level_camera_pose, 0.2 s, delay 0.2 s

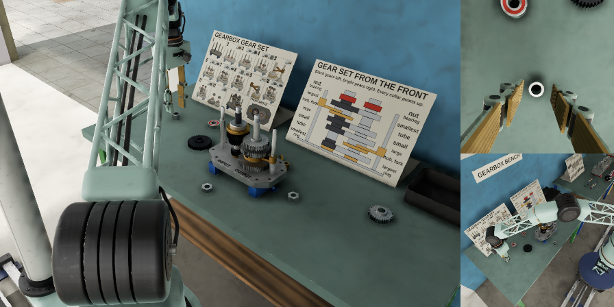R -210 731 1452, 0 100 -2, -68 -1 -73, 50. Camera 798, 0 55 83, 100 0 0
R447683613500600498432499427050

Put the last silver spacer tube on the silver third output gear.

R447685614500600500432500427050
